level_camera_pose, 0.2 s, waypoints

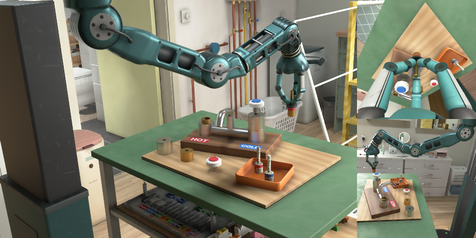R 337 429 1384, 0 100 0, -57 0 -82, 4, tips 0 -11 152, 9 5 152, -9 5 152. Base. Camera 631, -2 32 95, 100 6 0
R584607596500600500443500418004t500500500i500500500m500500500 B500500500

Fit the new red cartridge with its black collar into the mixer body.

R578605608500600500458500409000t500508496i490494494m510494494
